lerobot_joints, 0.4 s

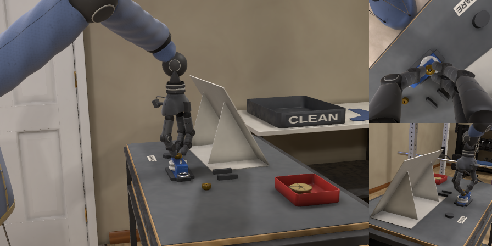R joints 127 8 -111 98 -69 34 125, 701 118 93, 0 0 -100, 58 82 0, 11, tips 0 -21 176, 15 12 177, -15 13 177. Torso joints 461. Camera 721 -1333 464, 0 98 -20, 100 -1 -3
{"j1.pos": 127.1, "j2.pos": 7.8, "j3.pos": -111.5, "j4.pos": 98.4, "j5.pos": -68.9, "j6.pos": 34.0, "j7.pos": 125.2, "grip.pos": 7, "thumb_x.pos": 0.0, "thumb_y.pos": -21.3, "thumb_z.pos": 175.8, "index_x.pos": 15.2, "index_y.pos": 12.2, "index_z.pos": 176.6, "middle_x.pos": -15.2, "middle_y.pos": 12.8, "middle_z.pos": 177.1, "t1.pos": 461.1}

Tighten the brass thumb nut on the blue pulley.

{"j1.pos": 126.9, "j2.pos": 7.9, "j3.pos": -111.5, "j4.pos": 98.7, "j5.pos": -68.6, "j6.pos": 33.7, "j7.pos": 124.6, "grip.pos": 20, "thumb_x.pos": 0.0, "thumb_y.pos": -28.2, "thumb_z.pos": 176.3, "index_x.pos": 15.2, "index_y.pos": 27.3, "index_z.pos": 178.1, "middle_x.pos": -15.2, "middle_y.pos": 26.6, "middle_z.pos": 178.1, "t1.pos": 461.0}
